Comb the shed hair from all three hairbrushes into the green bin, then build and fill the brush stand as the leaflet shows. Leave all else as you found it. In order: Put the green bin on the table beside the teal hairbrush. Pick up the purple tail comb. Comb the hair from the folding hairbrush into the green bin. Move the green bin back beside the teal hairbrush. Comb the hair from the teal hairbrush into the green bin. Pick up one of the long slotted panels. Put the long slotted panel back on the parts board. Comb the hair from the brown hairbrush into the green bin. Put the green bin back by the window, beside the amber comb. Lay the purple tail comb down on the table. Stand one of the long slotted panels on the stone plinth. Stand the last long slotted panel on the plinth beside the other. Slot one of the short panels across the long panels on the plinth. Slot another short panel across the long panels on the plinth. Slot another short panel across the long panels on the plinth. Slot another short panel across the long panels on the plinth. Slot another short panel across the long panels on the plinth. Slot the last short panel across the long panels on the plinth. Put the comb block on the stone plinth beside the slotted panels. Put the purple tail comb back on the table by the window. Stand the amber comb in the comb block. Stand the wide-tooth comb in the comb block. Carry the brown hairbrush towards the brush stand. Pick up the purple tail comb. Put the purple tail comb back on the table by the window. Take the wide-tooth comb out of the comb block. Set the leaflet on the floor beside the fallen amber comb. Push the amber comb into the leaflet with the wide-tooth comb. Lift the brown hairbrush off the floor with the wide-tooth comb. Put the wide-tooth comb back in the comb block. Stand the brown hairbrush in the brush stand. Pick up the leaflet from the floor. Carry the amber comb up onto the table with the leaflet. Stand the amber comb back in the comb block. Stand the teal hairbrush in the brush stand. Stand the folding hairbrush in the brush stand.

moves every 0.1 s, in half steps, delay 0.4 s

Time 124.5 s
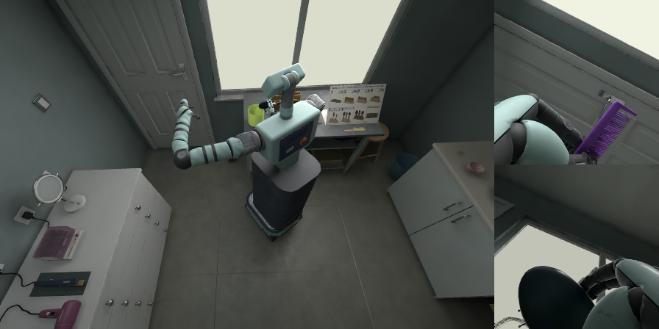C555 R524741546460498592522403507058t513501604i517573605m504570605e605754532 L395710507466581548503552415000t513469604i518459605m504458605e417691393

R460506579499486480500e486452546 L549532523484544528500
R469506566493490478500e492454538 L551532521484544528500
R480508544480492475500e502456530 L552532520482546527500
R489510524470492473500e511458524 L549532520482546527500
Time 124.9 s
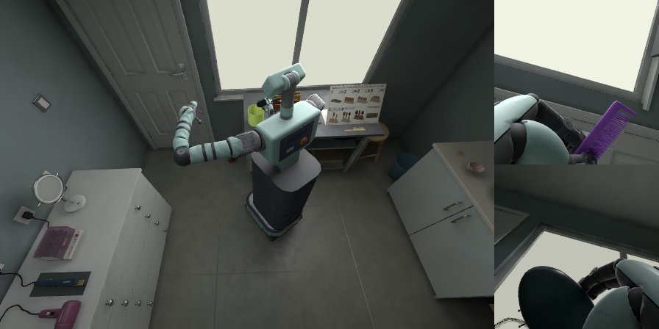C555 R518743557446499584517402510058t513501604i517573605m504570605e606745541 L405718512466580549465538414000t513469604i518459605m504458605e415692398

R495512511464494471500e516458520 L549534520482544527500
R498514506462496470500e514458519 L551534521482544527500
R499514504462496470500e512456518 L548532522483544525500
R499514504460496469500e510456518 L548532522485544526500
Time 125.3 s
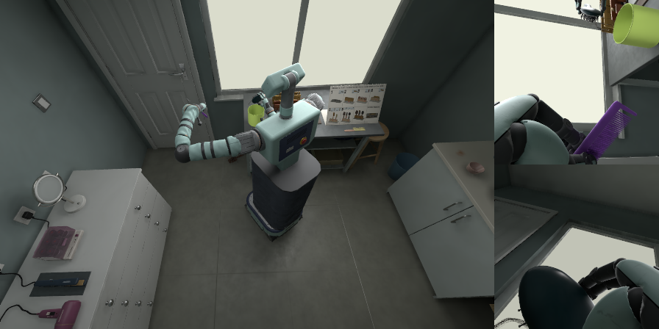C555 R510746572439513578500401517058t513501604i517573605m504570605e604735549 L416726518467579551432517429000t513469604i518459605m504458605e414698407

R498514503460494469500e504452519 L548532522484542528500
R498514503460494469500e500450519 L549534520482542527500
R499512504459496471500e495450518 L548532522482544527500
R498514506459496471500e490448519 L549532520482544527500
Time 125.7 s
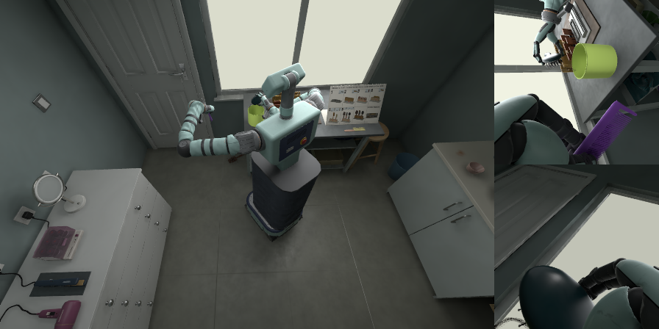C555 R509751574443547567478412543058t513501604i517573605m504570605e607726553 L426734523468580552411493455000t513469604i518459605m504458605e413702419

R497516505460496469500e482448520 L549532520483542525500
R497514505460496469500e479448517 L548532522485544526500
R497514505464496471500e480454516 L548532522484544528500
R498512503466496475500e475460512 L549532520484542528500
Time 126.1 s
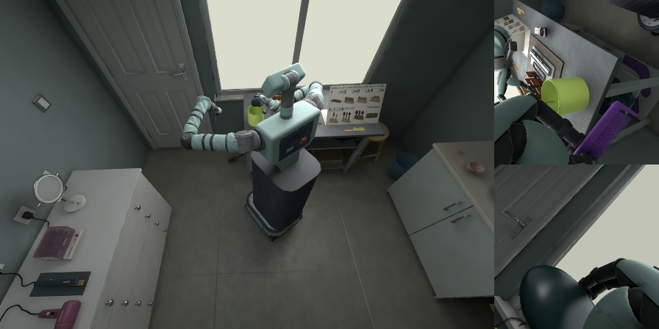C555 R509756574453573550460433562058t513501604i517573605m504570605e608716557 L435741527469579552405473485000t513469604i518459605m504458605e415704434

R498508503474498481500 L549532520483542525500
R499504502483498486500 L548532522483544525500
L544530517485540526500
L541526515487536523500t502487495m500504498
